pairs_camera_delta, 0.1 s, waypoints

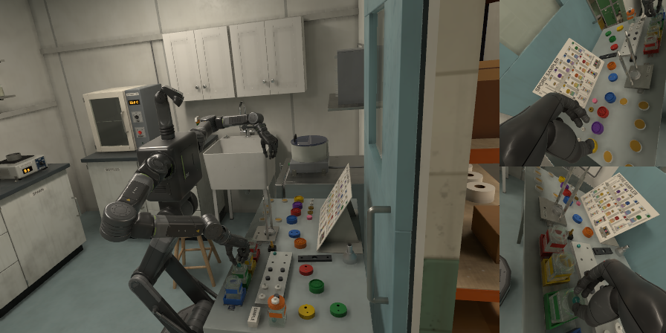R -43 361 1339, 10 94 32, 80 -27 54, 13, tips 15 31 125, 24 57 126, 6 60 126, -10 41 60, -22 41 54. L 105 -58 1910, 10 94 32, -60 -19 78, 27, tips 15 -26 125, 24 -67 125, 6 -68 125, -10 -40 66, -21 -39 60. Base. Camera 867, -10 -94 -32

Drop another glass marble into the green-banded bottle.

R: position x=+0 y=+0 z=+0 rotation rx=+0.1 ry=+0.3 rz=+0.1 grip=+4 thumb thumb_x=+0 thumb_y=-2 thumb_z=+0 index index_x=+0 index_y=+2 index_z=+0 middle middle_x=+0 middle_y=+1 middle_z=+0 little little_x=+1 little_y=+0 little_z=-1 | L: position x=-1 y=+0 z=+0 rotation rx=+0.0 ry=-0.5 rz=-0.1 grip=+1 thumb thumb_x=+0 thumb_y=+0 thumb_z=+0 ring ring_x=+0 ring_y=+0 ring_z=+0 little little_x=-1 little_y=+0 little_z=-1 | base forward=+0 left=+0 turn_left=+0.0
